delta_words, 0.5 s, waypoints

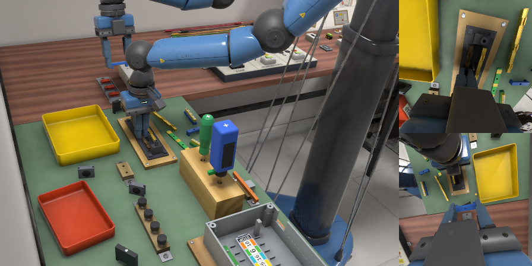R -182 499 1031, 12 97 -23, -90 0 -44, 45. L -109 649 921, 0 100 0, 90 0 44, 7. Base. Camera 684, 4 57 82, 100 -8 0

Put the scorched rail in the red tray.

R right 0 close 10 L left 3 up 39 near 7 tipaway 0 close 7 B500500500
